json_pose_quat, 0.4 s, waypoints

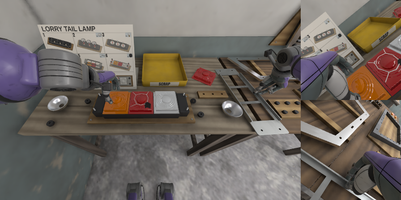R 522 -569 -2, -6 27 -96, 6 -96 -28, 0, tips 15 39 124, 24 52 125, 6 52 125, -10 43 56. L 427 149 98, 0 0 -100, -99 11 0, 55, tips 15 -12 124, 24 -82 125, 7 -82 125, -10 -40 66. Base. Head 0 54. Camera 155 0 435, 58 0 -81, 0 -100 0
{"right": {"position": [0.522, -0.569, -0.002], "rotation": [0.139, -0.989, -0.034, 0.024], "gripper": 0.000, "thumb": [0.015, 0.039, 0.124], "index": [0.024, 0.052, 0.125], "middle": [0.006, 0.052, 0.125], "ring": [-0.010, 0.043, 0.056]}, "left": {"position": [0.427, 0.149, 0.098], "rotation": [0.002, 0.667, -0.745, -0.001], "gripper": 0.055, "thumb": [0.015, -0.012, 0.124], "index": [0.024, -0.082, 0.125], "middle": [0.007, -0.082, 0.125], "ring": [-0.010, -0.040, 0.066]}, "base": [0.000, 0.000, 0.000], "head": [-0.001, 0.948]}

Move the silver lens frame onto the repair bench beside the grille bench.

{"right": {"position": [0.522, -0.568, -0.004], "rotation": [0.148, -0.988, -0.035, 0.021], "thumb": [0.022, 0.083, 0.095], "index": [0.018, 0.031, 0.113], "middle": [0.004, 0.029, 0.109]}, "left": {"gripper": 0.056, "middle": [0.006, -0.082, 0.125], "ring": [-0.010, -0.040, 0.065]}, "head": [-0.001, 0.946]}
